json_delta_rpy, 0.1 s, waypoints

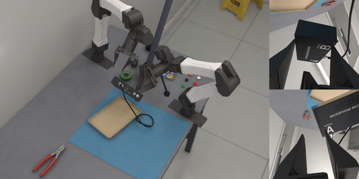R 232 -15 237, 72 5 -69, -37 87 -33, 42. L 209 98 140, 86 -42 -30, 51 61 61, 74. Camera 1170 733 1395, -56 -38 -74, -62 79 6

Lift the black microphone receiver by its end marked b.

{"right": {"position": {"x": -4.5, "y": 11.7, "z": 1.0}, "rotation": {"roll": -1.4, "pitch": -1.5, "yaw": 1.1}}, "left": {"position": {"x": -10.1, "y": -3.0, "z": 1.6}, "rotation": {"roll": 1.5, "pitch": -2.9, "yaw": -3.7}, "grip": 0.93}}
